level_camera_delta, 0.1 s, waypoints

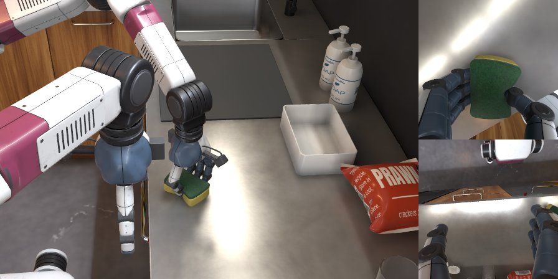R -99 585 526, 0 100 0, -11 0 99, 126, tips 0 -75 145, 23 74 147, 0 74 147, -23 74 147. L -12 825 818, 1 100 0, -62 1 -79, 38, tips 0 29 145, 23 -26 147, 0 -26 147, -23 -26 146. Camera 846, 3 65 76, 100 -4 0

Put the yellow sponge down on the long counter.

R500500500 L499501500500500500485t500493499i500504499m500504499r500503500
